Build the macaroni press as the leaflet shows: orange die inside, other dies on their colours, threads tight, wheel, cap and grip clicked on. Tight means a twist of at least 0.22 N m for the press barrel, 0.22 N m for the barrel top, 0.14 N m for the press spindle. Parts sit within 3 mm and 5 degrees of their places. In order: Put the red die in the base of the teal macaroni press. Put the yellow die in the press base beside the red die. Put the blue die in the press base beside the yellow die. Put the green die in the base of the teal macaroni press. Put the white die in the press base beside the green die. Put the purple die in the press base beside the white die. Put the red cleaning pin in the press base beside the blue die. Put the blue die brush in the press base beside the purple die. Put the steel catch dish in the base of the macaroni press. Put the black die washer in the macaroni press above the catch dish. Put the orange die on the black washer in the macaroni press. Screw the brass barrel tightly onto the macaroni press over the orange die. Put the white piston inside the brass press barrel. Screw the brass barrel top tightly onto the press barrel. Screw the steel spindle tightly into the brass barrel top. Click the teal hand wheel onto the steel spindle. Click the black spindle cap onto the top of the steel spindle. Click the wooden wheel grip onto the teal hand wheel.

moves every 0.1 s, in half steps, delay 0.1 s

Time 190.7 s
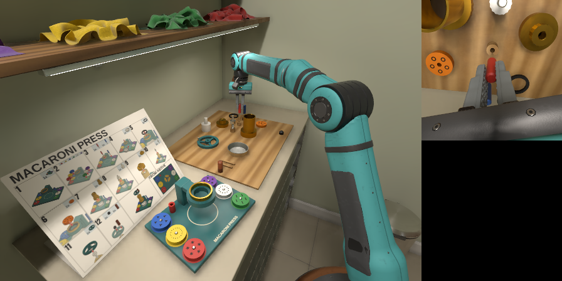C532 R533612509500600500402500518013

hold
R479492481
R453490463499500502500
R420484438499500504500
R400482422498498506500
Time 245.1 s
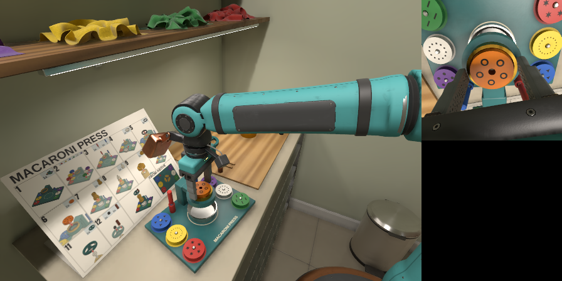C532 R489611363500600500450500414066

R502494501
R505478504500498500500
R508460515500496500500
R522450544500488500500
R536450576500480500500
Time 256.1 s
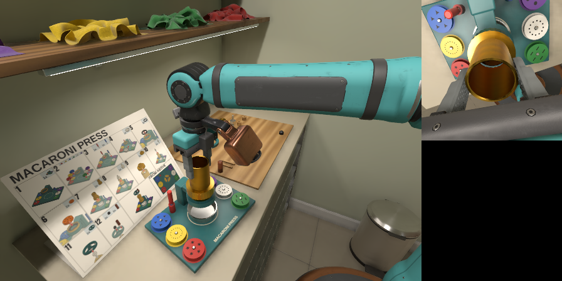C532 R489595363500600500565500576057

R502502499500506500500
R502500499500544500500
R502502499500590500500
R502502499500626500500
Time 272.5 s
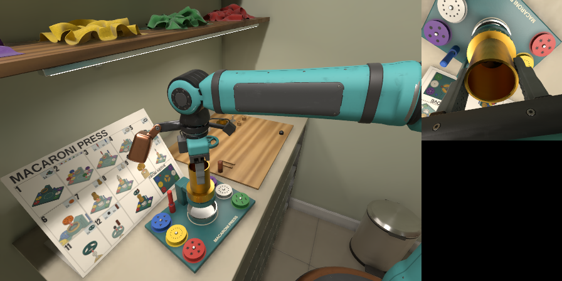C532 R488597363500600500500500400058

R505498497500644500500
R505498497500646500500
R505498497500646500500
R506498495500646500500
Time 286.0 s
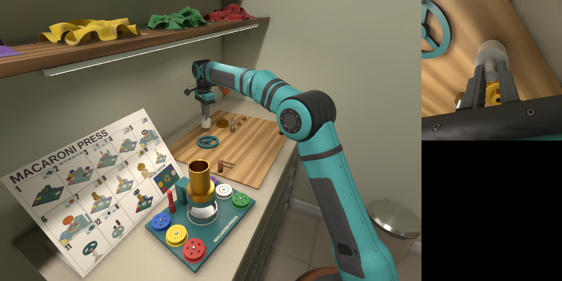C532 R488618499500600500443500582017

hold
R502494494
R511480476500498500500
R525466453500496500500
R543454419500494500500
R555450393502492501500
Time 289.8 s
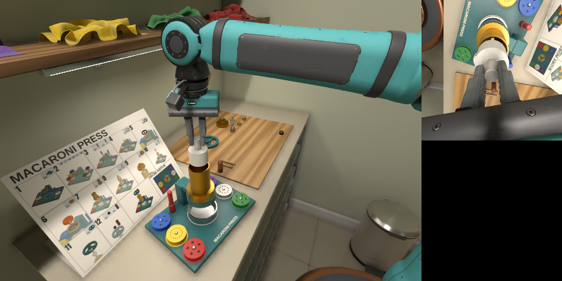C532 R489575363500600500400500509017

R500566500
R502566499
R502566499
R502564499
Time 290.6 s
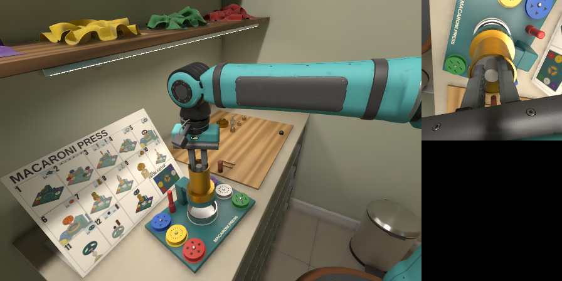C532 R489595363500600500400500509017

hold
R502498501
hold
hold
hold
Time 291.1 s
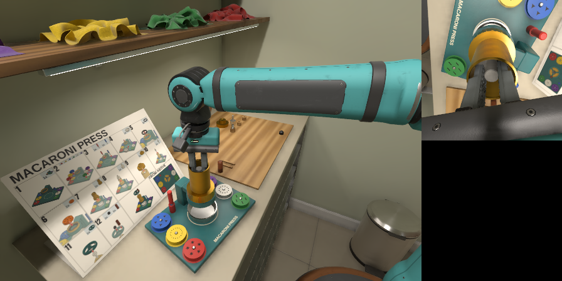C532 R489596363500600500400500509017

hold
hold
R502498501
hold
hold
R502498499500498500510
R502498499502498501507
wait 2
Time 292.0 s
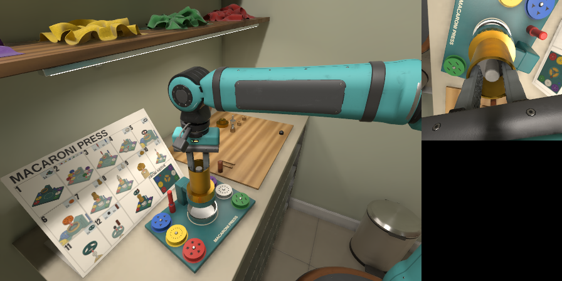C532 R489596363500600500400500509024

R502484499
R502458499
R502432501
R504418501
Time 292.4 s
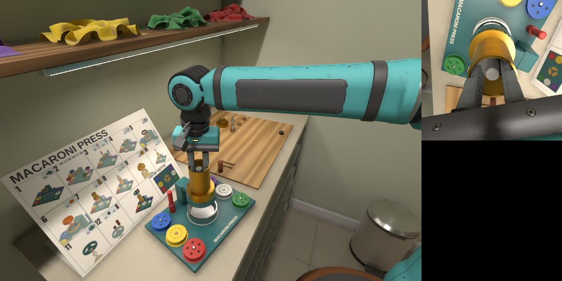C532 R489593363500600500400500509024

R507428511498494499500
R515454526498486499500
R525484547500476500500
R534508569500464500500
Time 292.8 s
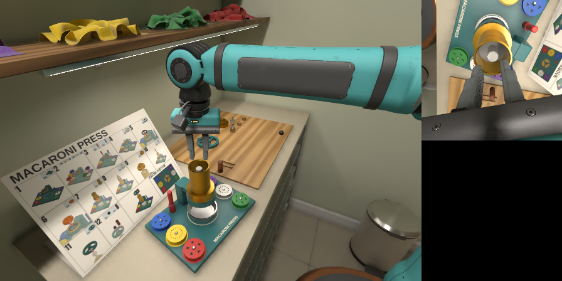C532 R490582365500600500400500504024

R541522586500458500500
R542530594500452500500
R543534601502452499500
R540534604502450499500
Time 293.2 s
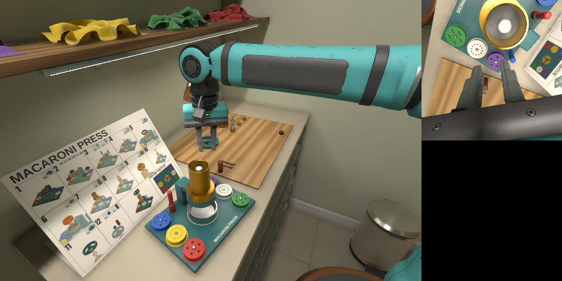C532 R496586379500600499402500481024

R537534605502450501500
R536534609500450500500
R535534611502452501540
R532534614502452501540
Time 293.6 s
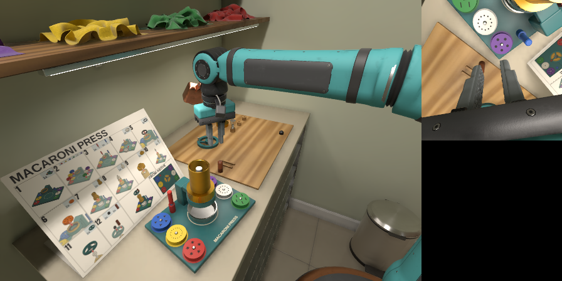C532 R501591394500600499410500457024

R530534616502452501540
R527532617502450501532
R524534620502450501500
R522532622502450499500
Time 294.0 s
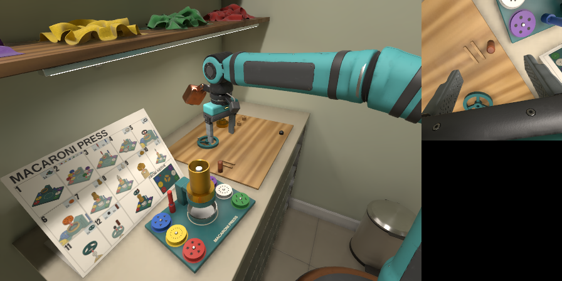C532 R506598415500600500427500432088

R521534625501452498500
R517534629501452498500
R517534631500452500500
R514534632502450501500
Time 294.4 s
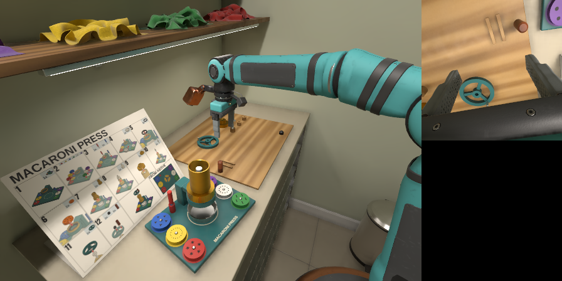C532 R509603436500600500449500414088

R512532633502450501500
R509532636502450501500
R506532638500452500500
R506532638500452500500
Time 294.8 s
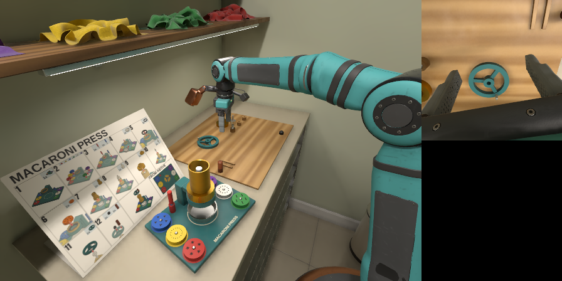C532 R511609458500600500475500403088

R504532637502454501500
R502532639502454501500
R498530637502456501500
R497530639502456499500
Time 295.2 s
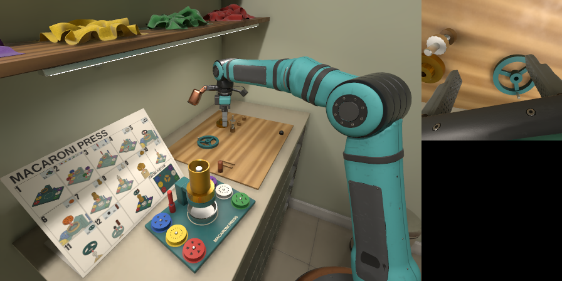C532 R512615481499600500501500400088

R497530635501456498500
R496532630501458498500
R495532611500466500500
R495532580502476501500
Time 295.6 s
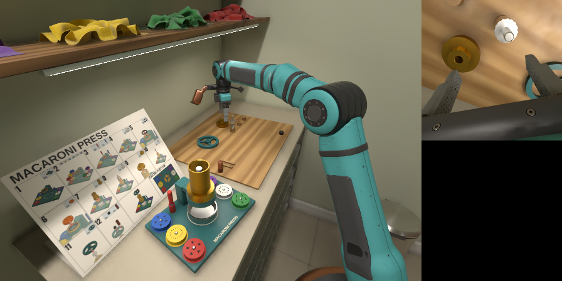C532 R511620503500600499525499403088

R498524548502484501500
R500512521
hold
hold
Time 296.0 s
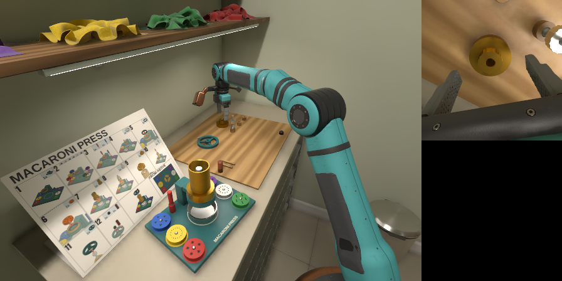C532 R511624511500600500534500406088

hold
R501498498
hold
hold
R499496496
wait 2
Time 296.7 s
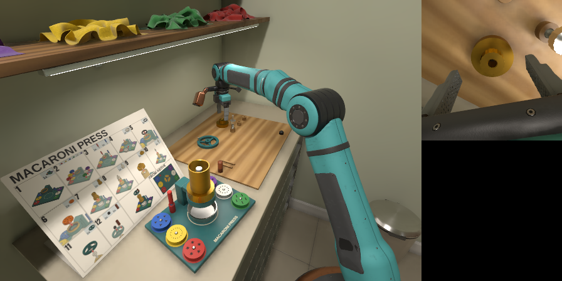C532 R510624512500600500534500406088

hold
hold
R501512498
R501530498
R501548498
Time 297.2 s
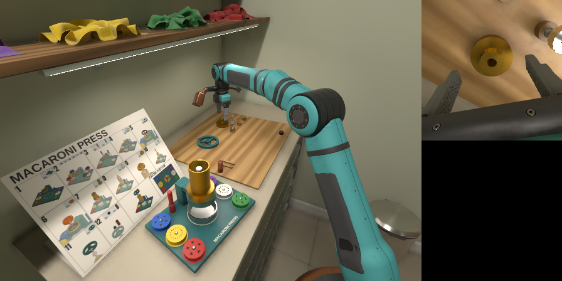C532 R510625511500600500534500406088

R501556498
R501550498
R501538496
R501522496
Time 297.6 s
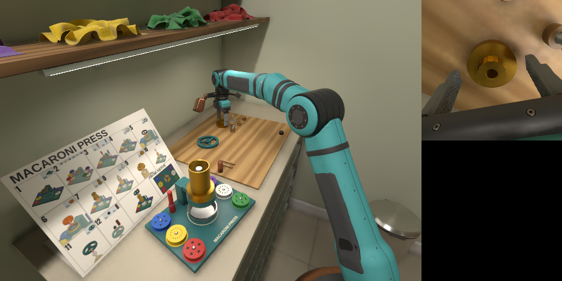C532 R510634512500600500534500406088

R501510496
hold
hold
R501498498500500500460
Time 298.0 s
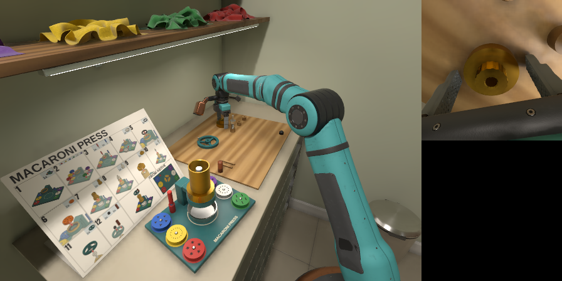C532 R510637511500600500534500406088

R501496498500500500460
R501496498500500500460
R501496498500500500460
R501494498500500500490
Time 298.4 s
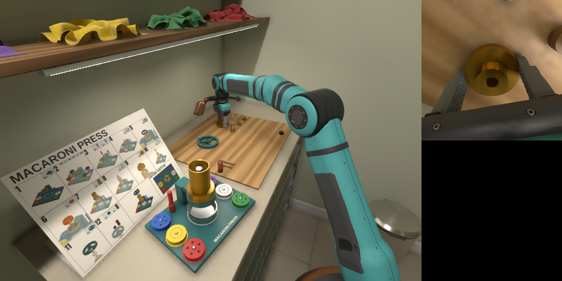C532 R510637511500600500534500406067

R501484498500500500490
R501472498500500500490
R501462498
R501460496
R501470496
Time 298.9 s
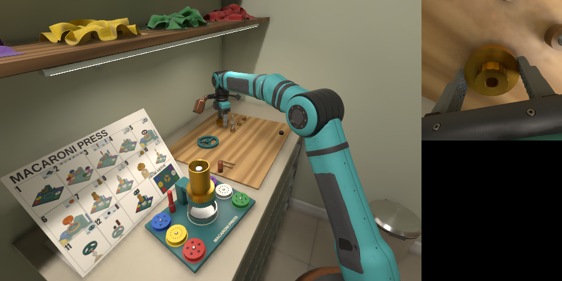C532 R510632511500600500534500406067

hold
R501490498
hold
hold
R502466494
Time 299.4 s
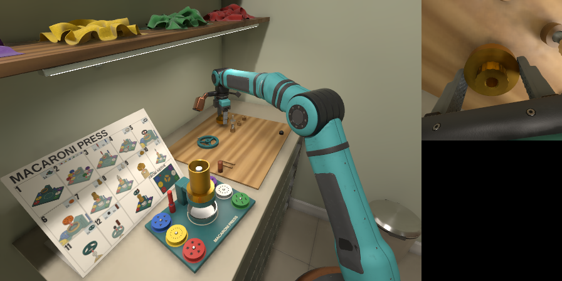C532 R510631511500600500534500406067

R504436487502498501500
R510402467502494501500
R516386446502488501500
R524388420500482500500
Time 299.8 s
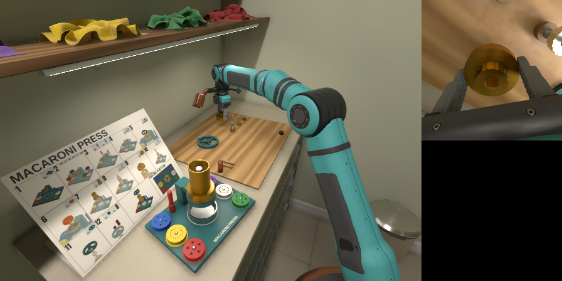C532 R511621509500600500536500407067

R529400398500478500500
R535420379498474499500
R536436369500470500500
R535452362500468500500
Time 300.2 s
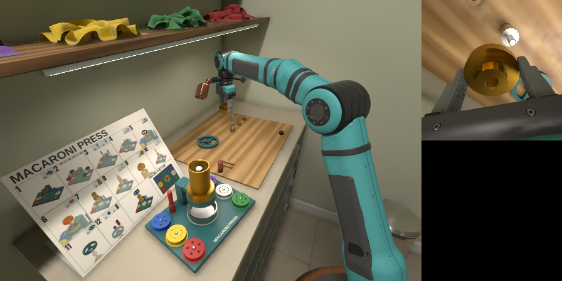C532 R515606493500600500547500412067

R533464357500466500500
R531472355498464499500
R532476353498462499500
R530478354498462499500
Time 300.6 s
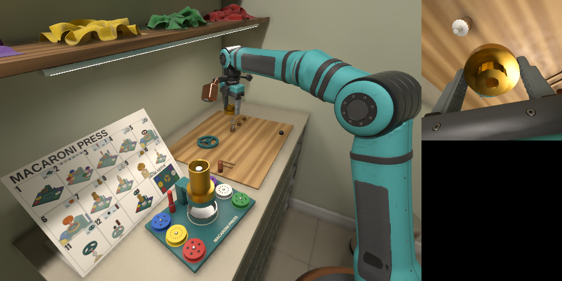C532 R521601470500600501564501423067

R526478353498460499500
R522478352498460499500
R520478351498458499500
R516476350500456500500
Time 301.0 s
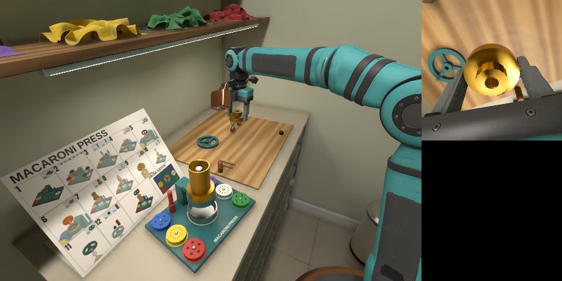C532 R525598447500600500579500439067

R512476351500454500500
R505474351500452500500
R500474354498450499500
R494474360498450499500
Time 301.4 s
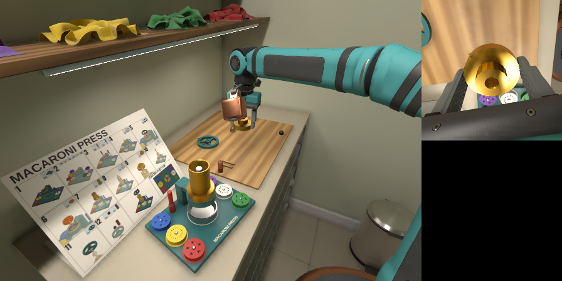C532 R526595423500600501592500462067

R489474365498450499500
R482476373498450499500
R478476378498450501500
R472474387498450501500
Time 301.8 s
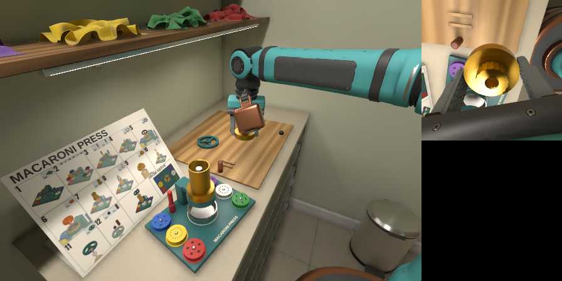C532 R525592404500600501599500486067

R465474393498450501500
R457474401500448500500
R453474408500448500500
R446474415500448500500
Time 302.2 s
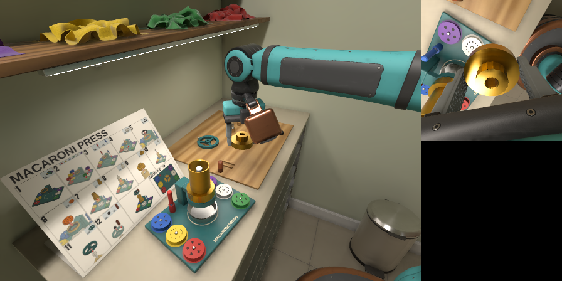C532 R519588385500600500598500518067

R440474421498450499500
R434474430498450501500
R427476436498450501500
R421478445499448502500
